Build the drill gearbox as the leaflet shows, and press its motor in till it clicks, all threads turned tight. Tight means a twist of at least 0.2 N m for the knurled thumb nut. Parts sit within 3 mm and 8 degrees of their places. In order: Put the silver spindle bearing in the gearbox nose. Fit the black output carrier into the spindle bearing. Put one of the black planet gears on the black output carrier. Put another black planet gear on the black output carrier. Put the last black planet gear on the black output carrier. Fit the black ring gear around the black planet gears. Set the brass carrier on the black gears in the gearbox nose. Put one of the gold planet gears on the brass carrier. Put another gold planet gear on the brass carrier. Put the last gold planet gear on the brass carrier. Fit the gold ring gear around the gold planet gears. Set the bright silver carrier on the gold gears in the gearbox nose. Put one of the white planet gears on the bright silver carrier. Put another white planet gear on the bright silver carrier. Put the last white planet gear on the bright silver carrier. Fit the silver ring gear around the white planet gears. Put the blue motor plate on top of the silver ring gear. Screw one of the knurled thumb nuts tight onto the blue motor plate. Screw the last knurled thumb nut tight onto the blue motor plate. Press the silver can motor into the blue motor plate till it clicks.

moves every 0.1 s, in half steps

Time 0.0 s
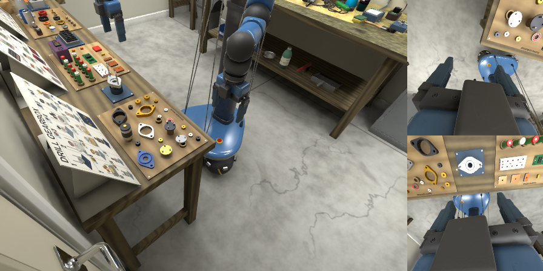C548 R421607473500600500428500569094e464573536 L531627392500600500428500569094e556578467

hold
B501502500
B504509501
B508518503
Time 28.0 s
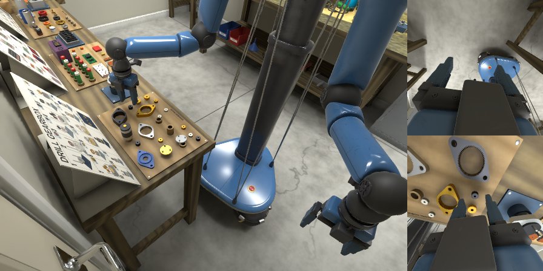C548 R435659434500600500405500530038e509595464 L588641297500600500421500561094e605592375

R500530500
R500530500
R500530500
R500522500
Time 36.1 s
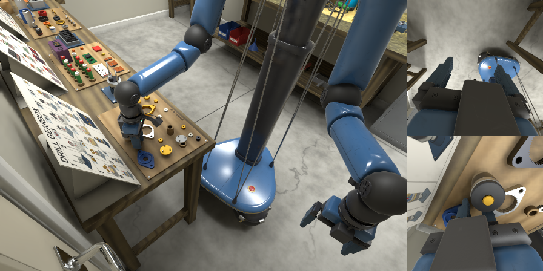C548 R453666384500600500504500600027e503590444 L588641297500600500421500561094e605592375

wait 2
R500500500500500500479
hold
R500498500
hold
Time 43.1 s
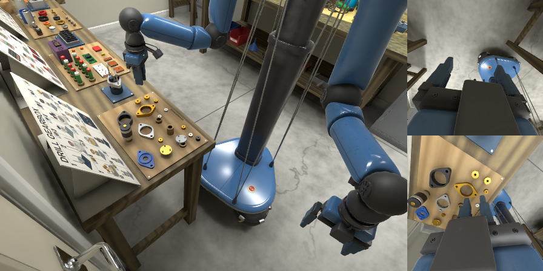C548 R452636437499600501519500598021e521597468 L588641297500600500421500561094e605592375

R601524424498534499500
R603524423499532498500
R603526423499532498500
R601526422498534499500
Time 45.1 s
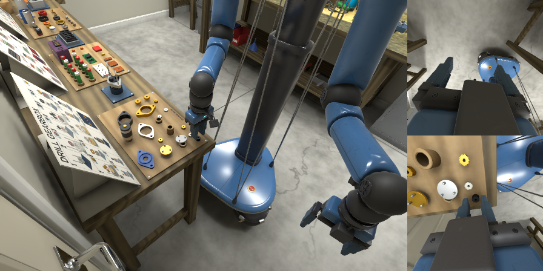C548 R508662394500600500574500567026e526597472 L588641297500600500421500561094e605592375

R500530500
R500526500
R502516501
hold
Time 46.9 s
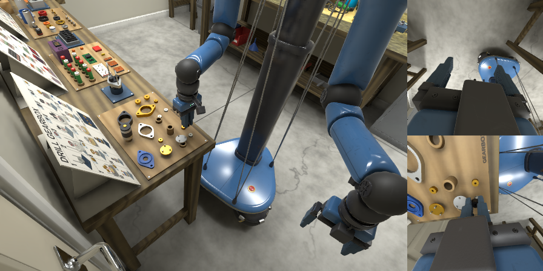C548 R494654404501600499574500567014e528597476 L588641297500600500421500561094e605592375

R405468569
R405470569
R406472567
R406472567501502502500
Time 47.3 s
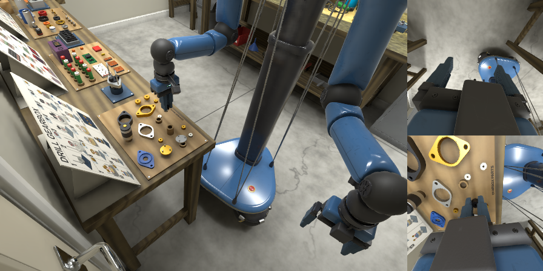C548 R474647419501600499574500567014e531597476 L588641297500600500421500561094e605592375

R406470567
R406470567
R405470569
R404472569
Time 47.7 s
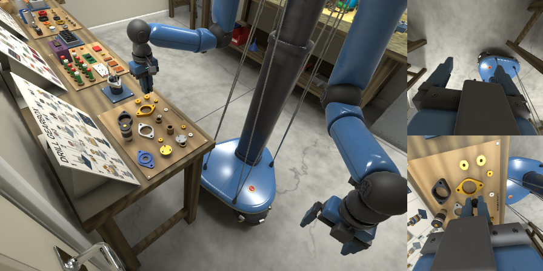C548 R453641434500600499574500567014e525597470 L588641297500600500421500561094e605592375

R404472567
R404470567
R405470569
R405470569
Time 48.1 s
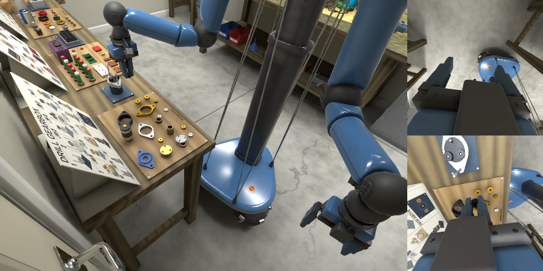C548 R432634450500600499574500567014e510596467 L588641297500600500421500561094e605592375

R406472567
R404474567
R417490558502502501500
R441516543
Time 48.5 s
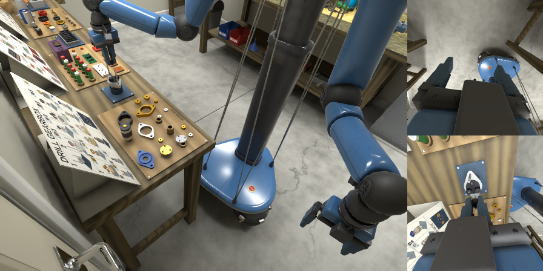C548 R413631463501600500575500566014e492591468 L588641298500600500421500561094e605592375

R465536525
R487544509499500502500
R500534500
hold
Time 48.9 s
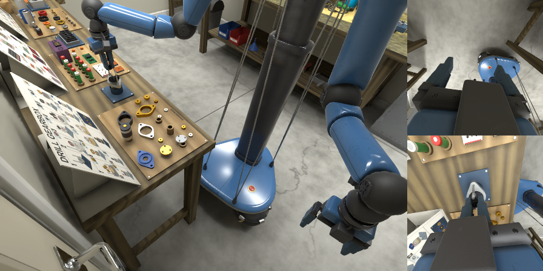C548 R410639465500600500575500566014e490590469 L588641297500600500421500561094e605592375

hold
R500500500
hold
R500508500
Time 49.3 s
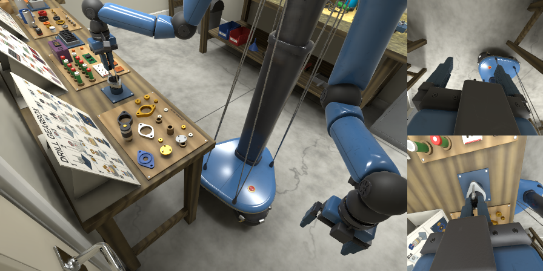C548 R410639465500600500575500566014e490590469 L588641297500600500421500561094e605592375

R500520500
R502526501
R502522501
R500520500
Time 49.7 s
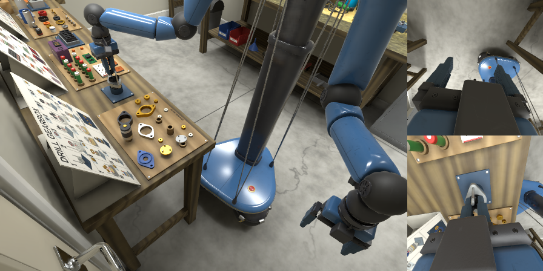C548 R410645465500600500575500566014e490590469 L588641297500600500421500561094e605592375

R500516500
R500516500
R500520500
R500516500
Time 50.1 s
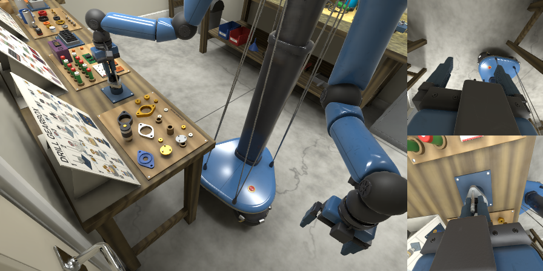C548 R410649465500600500575500566014e490590469 L588641297500600500421500561094e605592375

R500508500
hold
hold
R498502499
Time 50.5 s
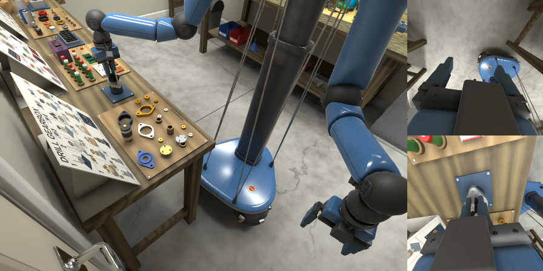C548 R410649465500600500575500566014e490590469 L588641297500600500421500561094e605592375

hold
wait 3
R500500500
hold
hold
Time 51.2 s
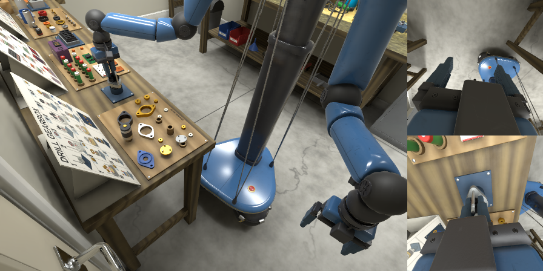C548 R410649465500600500575500566014e490590469 L588641297500600500421500561094e605592375

hold
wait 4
R500500500500500500510
R500500500500500500508
hold
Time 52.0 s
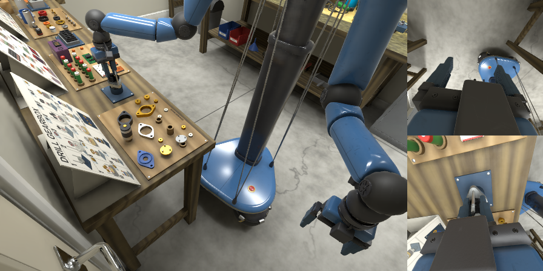C548 R410649465500600500575500566024e490590469 L588641297500600500421500561094e605592375

hold
R500496500
R500476500
R500452500
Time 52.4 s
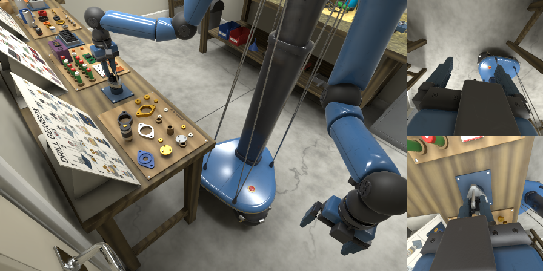C548 R410645465500600500575500566022e490590469 L588641297500600500421500561094e605592375

R502426501
R505412491500502500500
R515438459500510500500
R528478423501520498500
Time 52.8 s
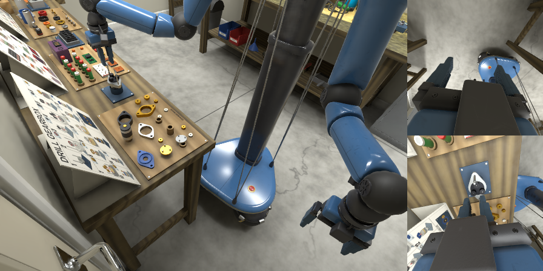C548 R413630459500600500579501562022e490590468 L588641298500600500421500561094e605592375

R537512400501526498500
R540532389500528500500
R541546387500528500500
R540552391498526499500
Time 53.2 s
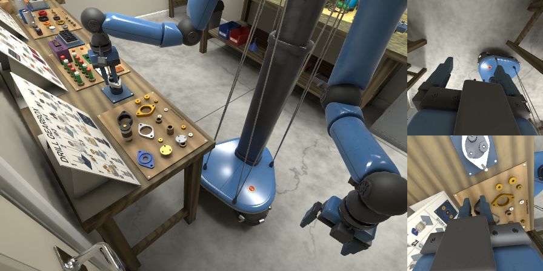C548 R421638434500600501590500544022e495592461 L588641297500600500421500561094e605592375

R537560400498524499500
R531564411498522499500
R521560439498516499500
R511550470498508499500
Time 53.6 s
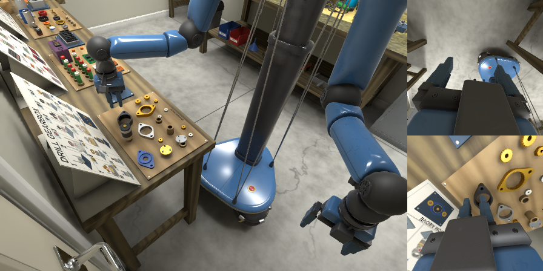C548 R427651418501600500595499531022e498591456 L588641297500600500421500561094e605592375

R503528490
R501508498499500502500
hold
hold
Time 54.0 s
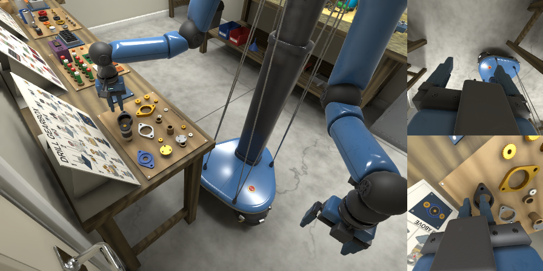C548 R428654417500600500595500530022e498592455 L588641298500600500421500561094e605592375

R516490490500502500540
R532484478500504500540
R532498478500502500540
R523510486500502500540
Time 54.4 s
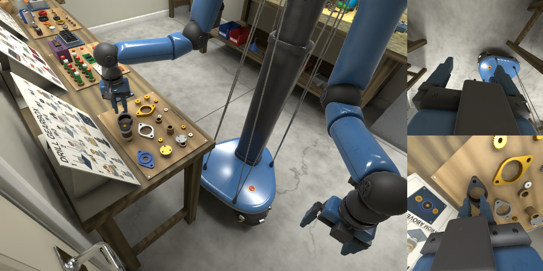C548 R433653413500600500596500528030e501593455 L588641297500600500421500561094e605592375

R512510493498500499540
R502504499498500499530
hold
hold
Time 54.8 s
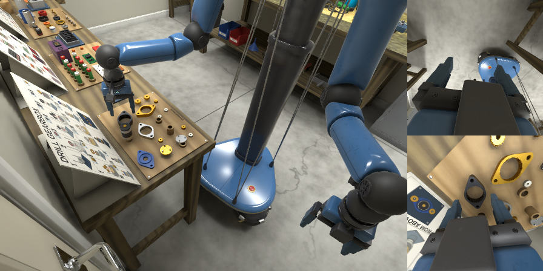C548 R434654413500600499596500528067e502593456 L588641297500600500421500561094e605592375

hold
hold
R502512501
R500526500
R500532500
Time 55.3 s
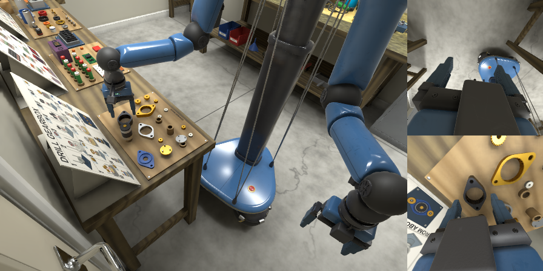C548 R434656413500600500596500528067e502593455 L588641297500600500421500561094e605592375

R500530500
R500530500
R500526500
R502516501
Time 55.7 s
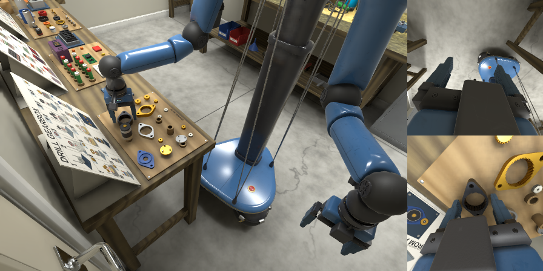C548 R434663413500600500596500528067e501592455 L588641297500600500421500561094e605592375

hold
hold
R500498500
hold
hold
R500500500500500500477
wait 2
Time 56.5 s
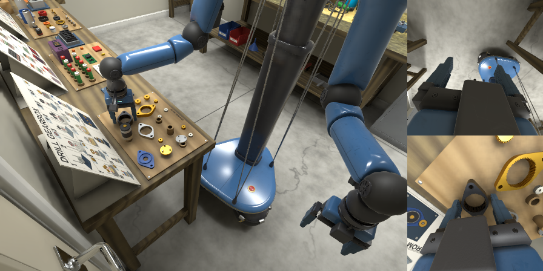C548 R434664413500600499596500528067e501593455 L588641297500600500421500561094e605592375

hold
hold
hold
R499488502
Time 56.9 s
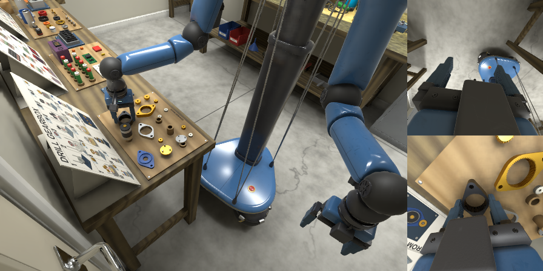C548 R434664413500600499596500528057e501593455 L588641297500600500421500561094e605592375

R499468504
R492444519500496500500
R483422543502488501500
R472414563500482500500
